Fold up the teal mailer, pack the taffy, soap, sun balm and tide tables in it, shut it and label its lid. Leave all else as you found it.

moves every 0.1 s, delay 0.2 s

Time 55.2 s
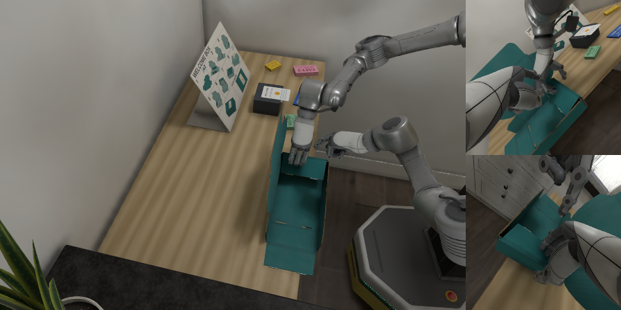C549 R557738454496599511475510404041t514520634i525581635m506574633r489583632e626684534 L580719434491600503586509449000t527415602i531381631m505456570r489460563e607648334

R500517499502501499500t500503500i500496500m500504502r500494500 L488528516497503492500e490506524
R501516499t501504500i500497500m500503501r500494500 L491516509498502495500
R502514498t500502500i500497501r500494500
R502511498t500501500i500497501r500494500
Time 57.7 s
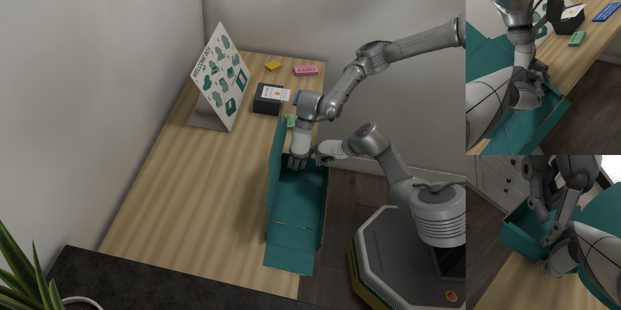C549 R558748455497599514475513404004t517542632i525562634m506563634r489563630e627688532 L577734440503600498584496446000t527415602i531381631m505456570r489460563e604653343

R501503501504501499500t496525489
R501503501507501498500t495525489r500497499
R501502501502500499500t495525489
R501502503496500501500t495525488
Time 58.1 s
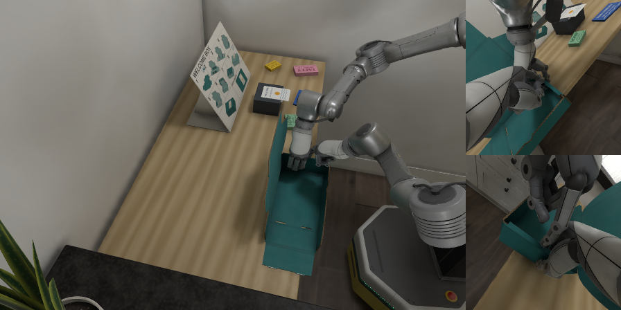C549 R558748455498598518475517405004t517542632i525562634m506562633r489563630e626687530 L577735440503600498584496446000t527415602i531381631m505456570r489460563e604654343

R501502503496500502500t494526488i497483492
Rt494525488m500491495
Rt494525488
Rt493524489
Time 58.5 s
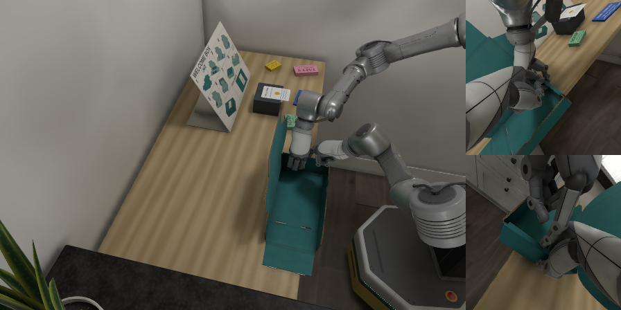C549 R557748456497599515475514404004t517542632i526561634m506562633r489562630e627688531 L577735440503600498584496446000t527415602i531381631m505456570r489460563e604654343

Rt493525489
Rt493525489
R501502502498500500500t493525489m500491495
R502502503494500501500t493525489 L502499501
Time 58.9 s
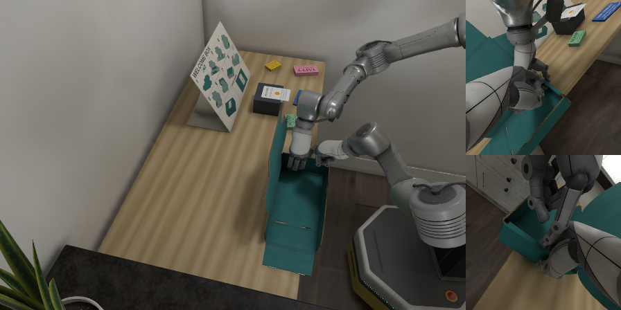C549 R557748455497599515475514404004t517541632i526561634m506562633r489562630e627688531 L577735440503600498584496446000t527415602i531381631m505456570r489460563e604654343

R502502503496500501500t493525489 L502499502
R501502501503500499500t493525489r500497499
R501502500505501499500t493526489i496482493m499489495
R501502500503501499500t493526489
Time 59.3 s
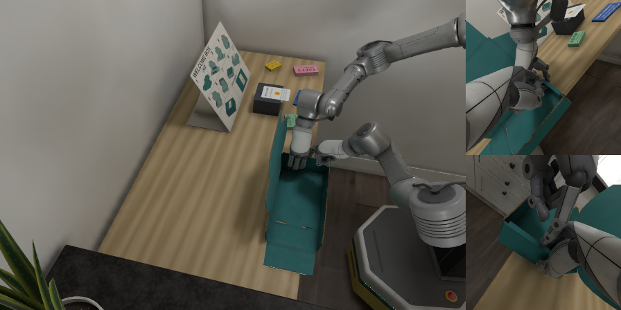C549 R558748456497599512475511404004t517541632i526561634m507562633r489562630e628688532 L577735441503600498584496446000t527415602i531381631m505456570r489460563e604654344

Rt493526489
R501502501501500500500t493527488i497483492
Rt493527488
Rt493527488m500489494
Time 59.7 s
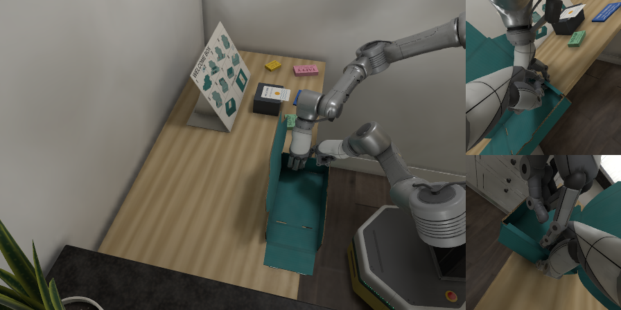C549 R558748455498599515475514404004t517541632i523560634m506561633r489562630e627688531 L577735441503600498584496446000t527415602i531381631m505456570r489460563e604654344

Rt492522491i499488495m500491495r500498499 L501502500
Rt492518493i500491496m500492496r500499500 L501507500
Rt493515495i500493497m500494497 L501510500
Rt493513496i499492497m500495498 L502512500
Rt494512496i499492497 L502514500i500501501
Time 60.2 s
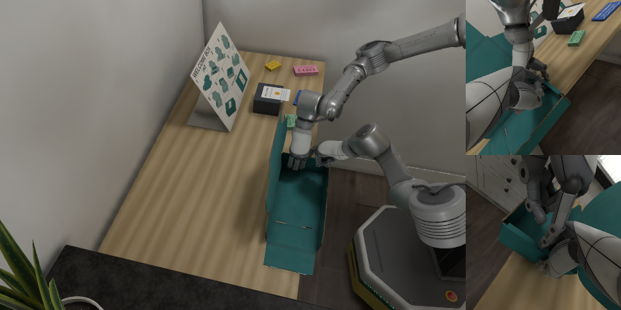C549 R558748456497599515475514404005t517540633i525561634m507562633r489562630e627688531 L578736441502600499584498446000t527415602i531380630m505456570r489460563e604656343

Rt494511496i499493498m500496498
Rt494511496i499494498
Rt495511496i499495498 Li499504502
Rt495510497m499497499 Li499504502
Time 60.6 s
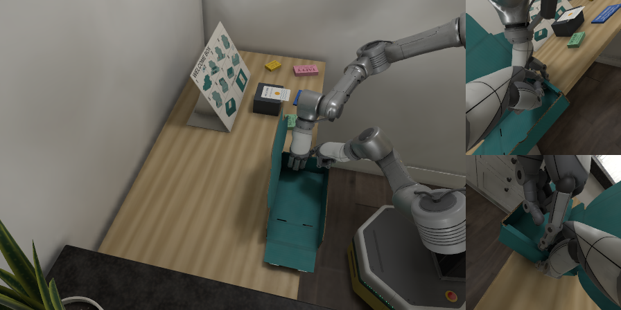C549 R558748456497599515475514404006t517539633i525561634m507561633r489562630e627688531 L578737441499600501584501445000t527415602i532379630m505456570r489460563e606659342

Rt495510497 Li499505502
Rt497505498i500498499m500499499r500500499 L500505499
Rt500501500i500500501m501500500r500501500 L500496499e492484508
R500495501t500499500i500501500m501500500 L501488498i499505502
